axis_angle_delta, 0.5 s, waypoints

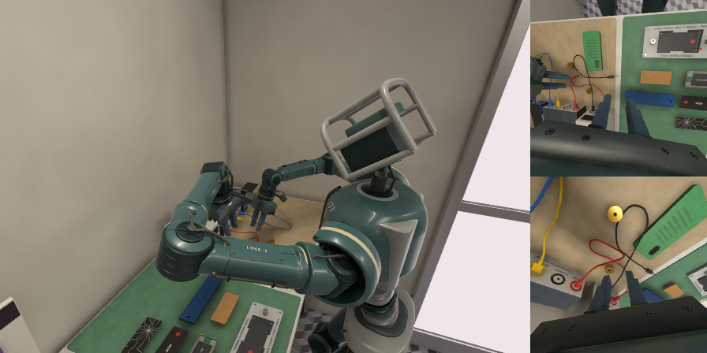R 455 -78 113, 11 33 -94, -95 32 0, 27. L 402 139 252, -6 -22 -97, -4 98 -22, 27. Base. Camera -66 693 775, 48 -76 -43, -84 -54 3

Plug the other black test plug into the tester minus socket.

right position: -3.4 9.8 -3.3; rotation: 0.00 -0.01 1.00 35.9
left position: -3.2 3.0 4.0; rotation: -0.37 0.75 -0.55 8.1
base: 0.0 0.0 0.0
